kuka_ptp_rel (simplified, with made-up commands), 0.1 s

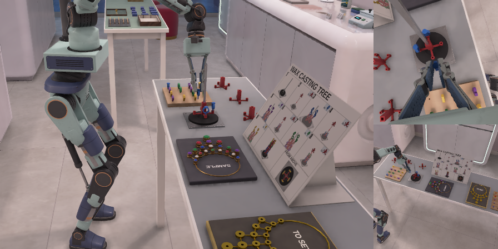R joints 59 51 58 99 -78 65 109, 534 -284 111, 8 -42 -90, -98 -20 0, 13. Torso joints 388. Base. Camera 516 -1766 658, -1 90 -43, 100 3 3

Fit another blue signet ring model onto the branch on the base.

PTP_REL {A1 1.35, A2 0.55, A3 -0.52, A4 -0.74, A5 -0.44, A6 -0.91, A7 -1.74}
GRIP(11.0)
